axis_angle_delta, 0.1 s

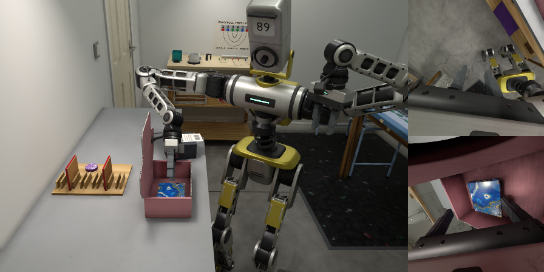R 429 -176 86, 54 35 -76, -64 -42 -65, 110. L 290 260 341, 0 0 -100, -42 -91 0, 40. Base. Camera 1156 372 698, -77 -45 -45, -52 86 4

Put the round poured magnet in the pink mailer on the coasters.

right position: -0.5 -0.3 -0.1; rotation: -0.52 0.85 0.00 5.7; gripper: 10.3
left rotation: 0.31 0.80 0.51 0.1
base: 0.0 0.0 0.0
